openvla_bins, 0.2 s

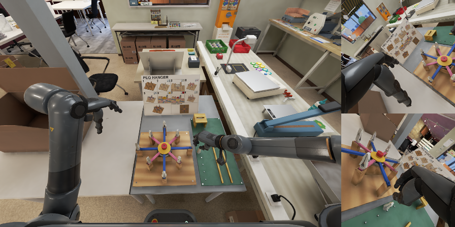R 154 173 688, -13 56 82, -70 -64 33, 11, tips 17 34 122, 25 62 124, 6 62 123, -13 40 66. L -254 25 528, -1 67 74, -33 70 -63, 96, tips 17 13 122, 29 -106 123, 6 -107 125, -18 -107 121. Base. Head 0 49. Camera 755, 0 -66 -75

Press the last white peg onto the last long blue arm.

136 135 144 128 135 136 0 128 129 128 128 126 128 128 126 129 128 128 128 128 128 128 128 128 128 255 128 128 128 128 128 128 128 128 128 128 128 128 128 128 128 128 128
